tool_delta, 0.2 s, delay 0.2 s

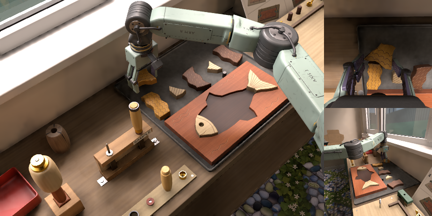R -113 806 806, -6 100 7, 76 0 65, 72. Base. Camera 876, -5 76 65, 100 7 0

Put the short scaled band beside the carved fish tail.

R420565475497498542494 B500500500
